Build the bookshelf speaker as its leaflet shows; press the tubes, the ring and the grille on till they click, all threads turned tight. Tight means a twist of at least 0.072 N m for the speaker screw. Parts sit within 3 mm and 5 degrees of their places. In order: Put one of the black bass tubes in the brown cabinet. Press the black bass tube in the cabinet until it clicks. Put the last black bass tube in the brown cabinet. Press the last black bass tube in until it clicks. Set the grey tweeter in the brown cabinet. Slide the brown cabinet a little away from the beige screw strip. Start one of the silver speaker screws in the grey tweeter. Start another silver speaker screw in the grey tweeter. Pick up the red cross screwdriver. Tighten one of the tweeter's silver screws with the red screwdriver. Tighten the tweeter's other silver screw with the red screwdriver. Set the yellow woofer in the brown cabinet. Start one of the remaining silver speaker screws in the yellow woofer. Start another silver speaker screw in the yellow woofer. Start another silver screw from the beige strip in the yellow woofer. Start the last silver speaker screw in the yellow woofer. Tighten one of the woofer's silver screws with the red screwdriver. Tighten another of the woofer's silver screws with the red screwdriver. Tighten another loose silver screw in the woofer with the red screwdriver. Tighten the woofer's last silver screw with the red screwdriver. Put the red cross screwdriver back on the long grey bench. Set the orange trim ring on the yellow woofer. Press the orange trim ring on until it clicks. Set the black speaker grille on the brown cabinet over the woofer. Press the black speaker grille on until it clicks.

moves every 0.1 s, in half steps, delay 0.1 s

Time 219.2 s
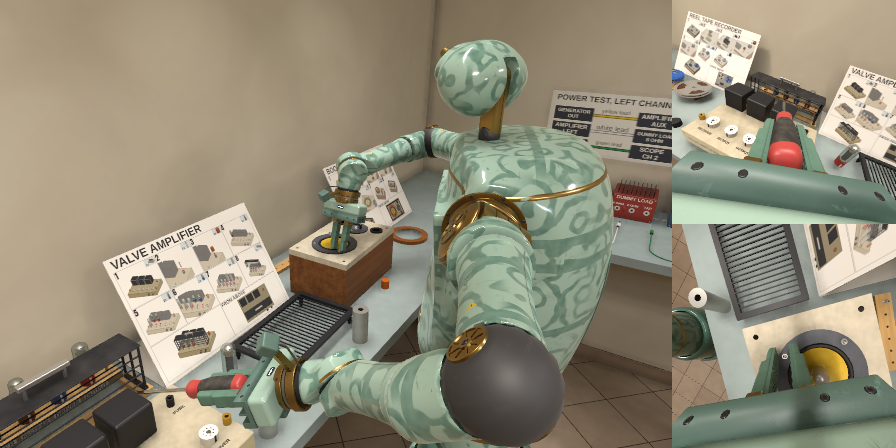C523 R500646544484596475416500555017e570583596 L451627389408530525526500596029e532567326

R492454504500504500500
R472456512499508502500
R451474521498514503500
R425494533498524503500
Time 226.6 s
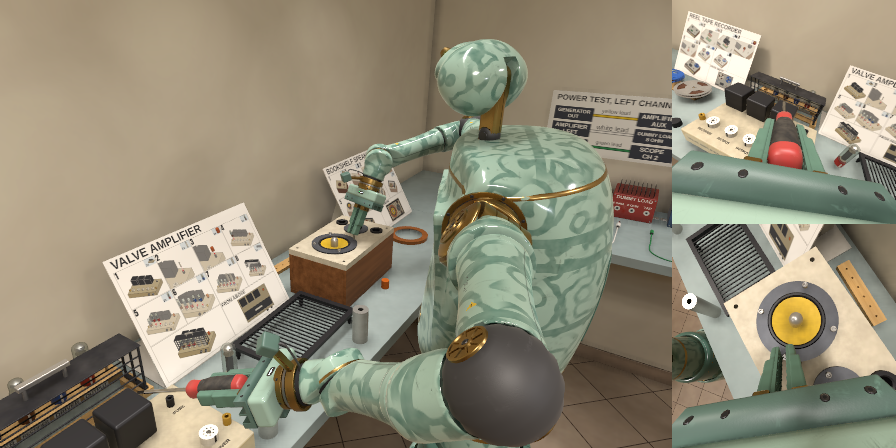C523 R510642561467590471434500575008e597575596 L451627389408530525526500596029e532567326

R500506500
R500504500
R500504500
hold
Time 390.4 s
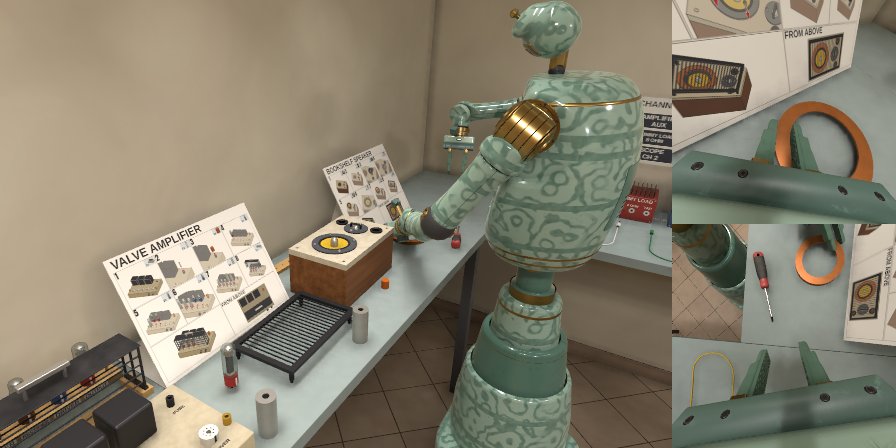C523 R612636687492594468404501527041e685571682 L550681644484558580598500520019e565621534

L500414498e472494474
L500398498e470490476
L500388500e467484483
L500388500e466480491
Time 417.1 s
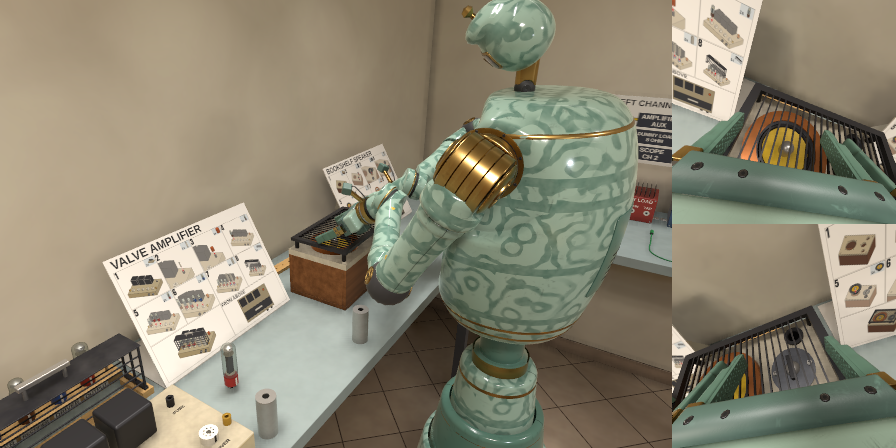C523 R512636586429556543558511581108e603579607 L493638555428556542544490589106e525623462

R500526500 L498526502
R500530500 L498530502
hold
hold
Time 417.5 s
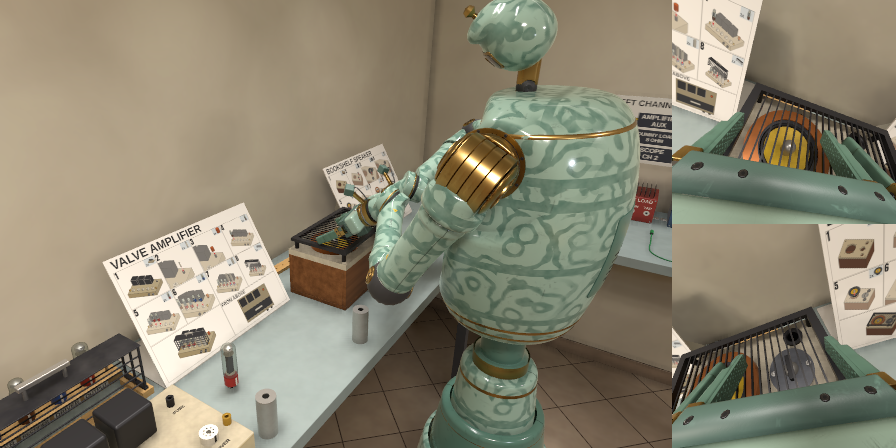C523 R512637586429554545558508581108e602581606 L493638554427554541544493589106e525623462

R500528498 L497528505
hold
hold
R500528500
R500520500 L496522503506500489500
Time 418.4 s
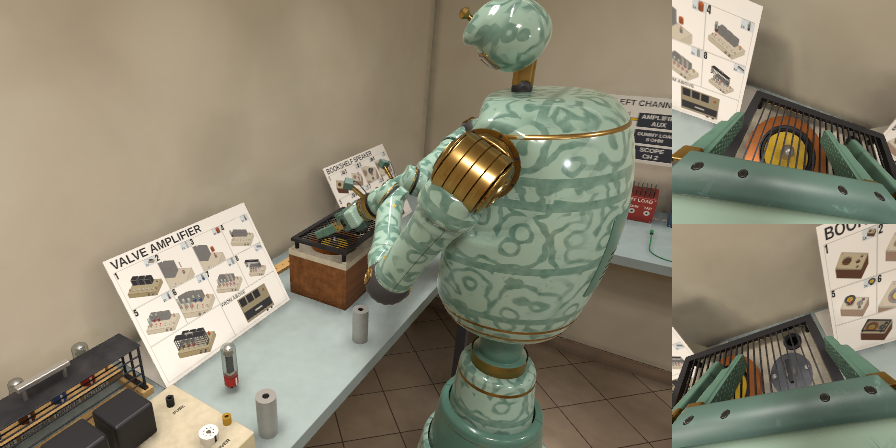C523 R513631587429554546558506582108e603579607 L492632554426554540545494589106e526623463

R564464537500500498500 L478466433500502498500
R579482553500498498500 L465484416
R586490560502498498500 L461492407498502500500
R592492559501498496500 L463492403498502500500
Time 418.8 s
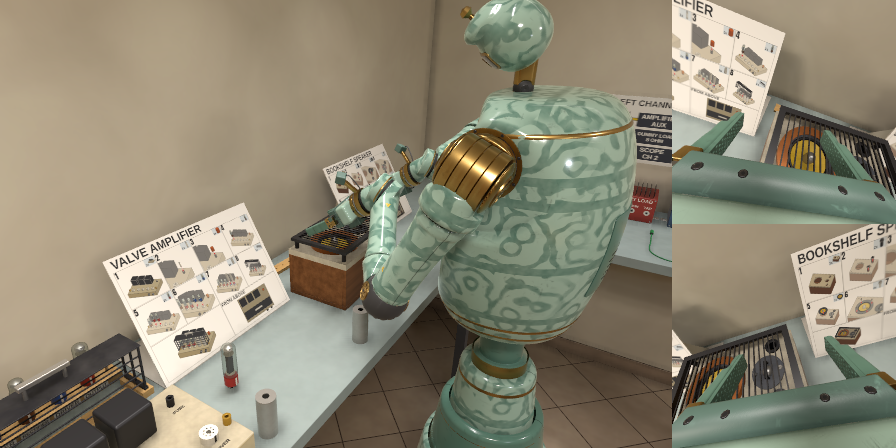C523 R528624596430555546557505582108e620571610 L486626538427555541546494589106e523626453

R592490559501498496500 L462494401498502500500
R590492559501498496500 L461496401498502500500
R588492557504498497500 L461494403496502501500
R583492556504498497500 L461494403496502501500
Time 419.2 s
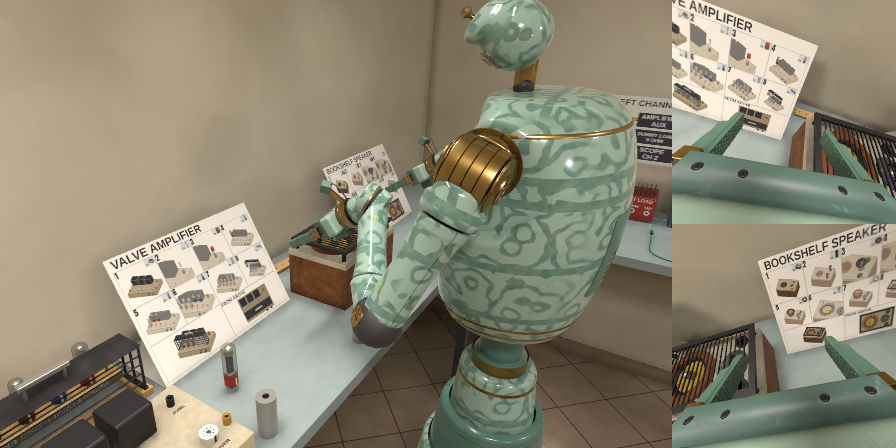C523 R548622609431557545556502583108e647563606 L478624517428555542548495587106e517626432

R567492544 L463494403498502500500
R547494531500500498500 L463496403498502500500
R525498516 L461496403498502500500
L461494405498504500500
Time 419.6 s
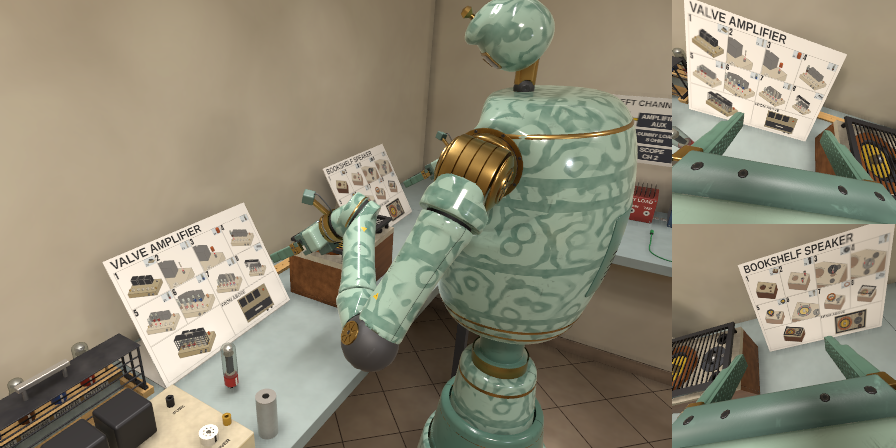C523 R561620618431557545555500584108e664557598 L470623496429556543550497587106e512619408

L461494405496504501500
R500500500 L461496403
L462496401498502500500
L463496403498502500500
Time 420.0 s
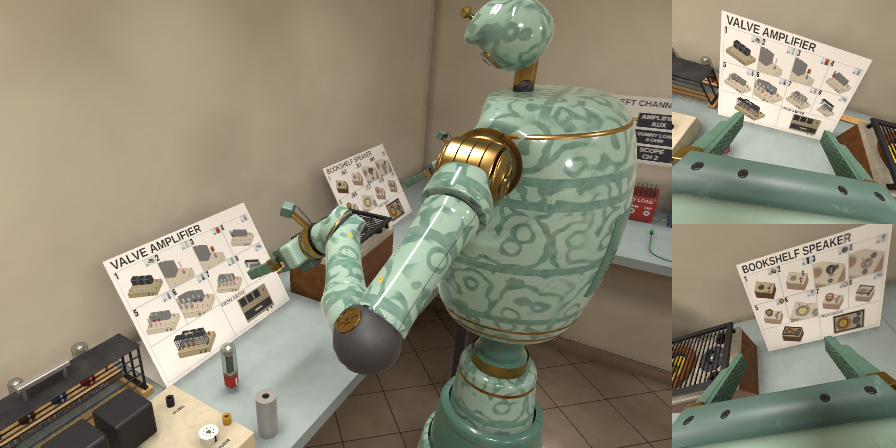C523 R561621618431557545555500584108e664557597 L461621475430556544552498585106e509598382

L467498416496502501500
L474502437
L480502446498504498500e461324522
L482502450e478368526
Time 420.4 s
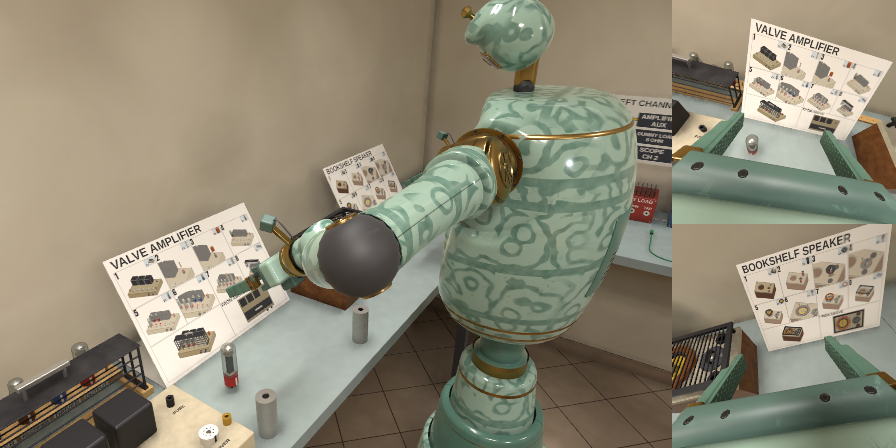C523 R562620618432557545555500584108e664557597 L455621459431557545554499584106e505561370

L483500452
L491502469498500500500
hold
hold
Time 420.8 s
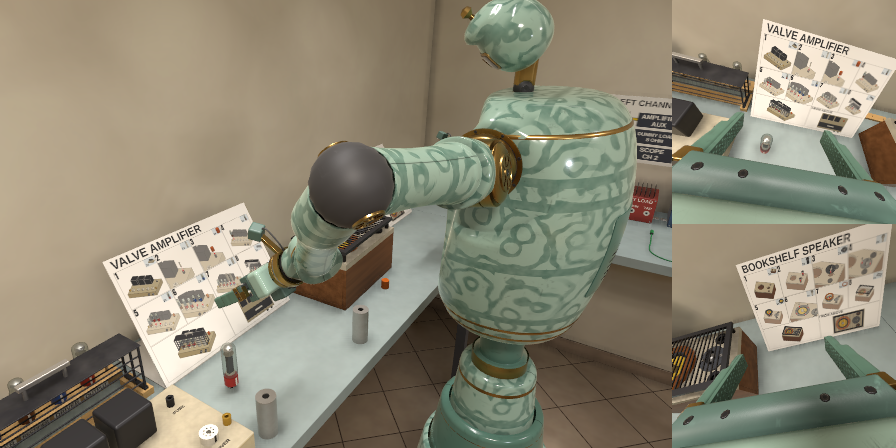C523 R562620618432557545555500584108e664557597 L452621451431557545555500584106e503541374

hold
R500500500 L500498500
hold
R502498498
R504498497
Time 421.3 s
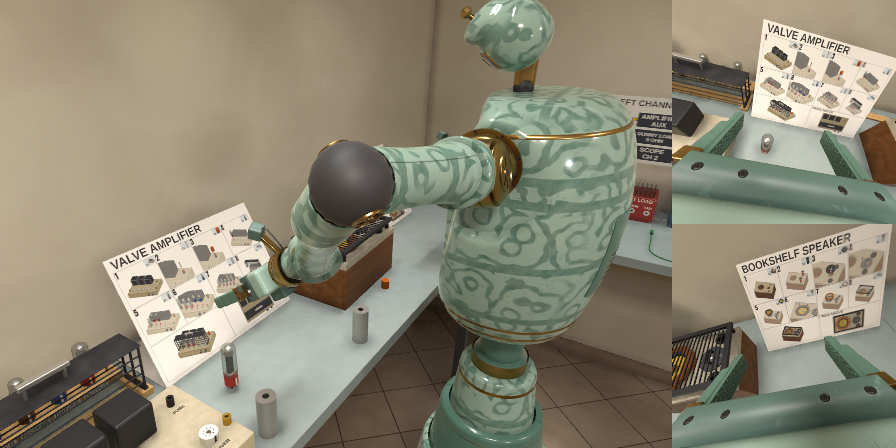C523 R561621618432557545555500584108e664557597 L452621451431557545555500584106e503541374

hold
hold
hold
hold
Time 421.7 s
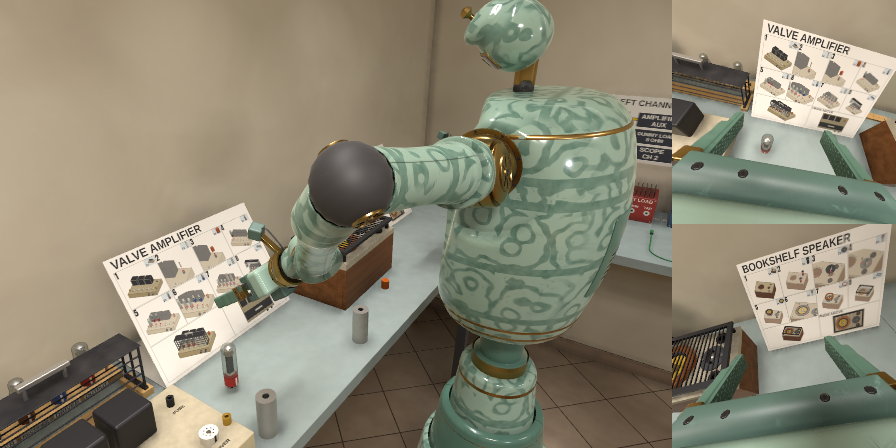C523 R562620618432557545555500584108e665557597 L452621451431557545555500584106e503541374

hold
hold
R500500500
hold
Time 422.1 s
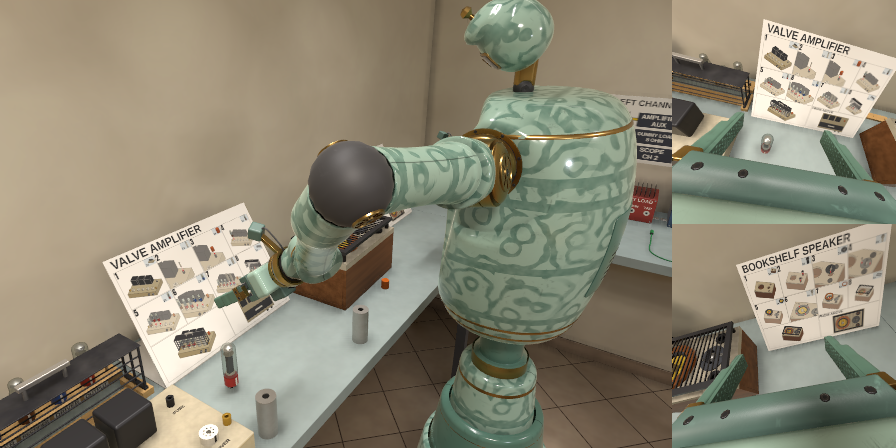C523 R562620618432557545555500584108e665557597 L452621451431557545555500584106e503541374

hold
hold
hold
hold
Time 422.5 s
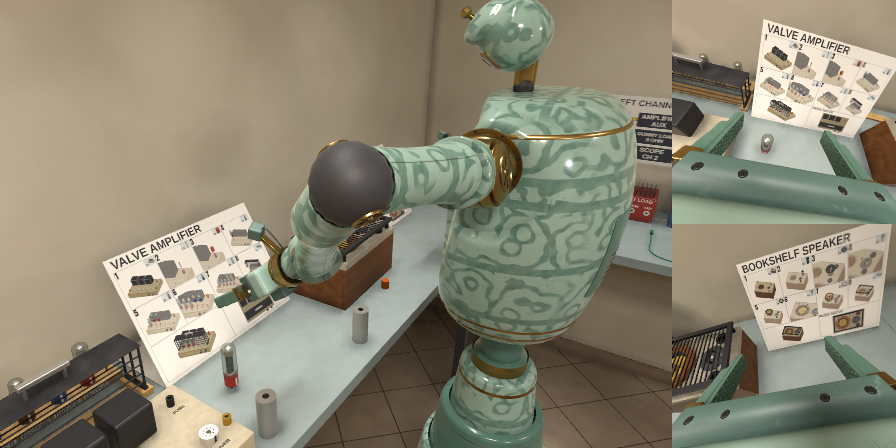C523 R562620618432557545555500584108e665557597 L452621451431557545555500584106e503541374

done
